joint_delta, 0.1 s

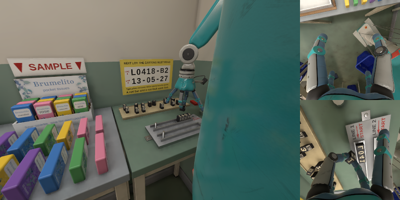R joints -17 125 -32 118 108 -32 -79, 230 -558 72, 0 0 -100, 6 100 0, 11, tips 0 -11 122, 85 0 118, 0 13 122, -76 0 122. L joints 89 55 -49 111 -71 110 -10, 378 179 345, 0 0 -100, 0 -100 0, 126, tips 0 73 123, 73 0 123, 0 -73 123, -73 0 123. Torso joints 503. Base. Head -60 22. Camera 123 -80 284, 47 -80 -37, -86 -51 0

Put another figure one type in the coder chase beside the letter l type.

R459591437603480641734489t500506497i500500500m500490495r500500500 L500499500499500500500500 B500500500
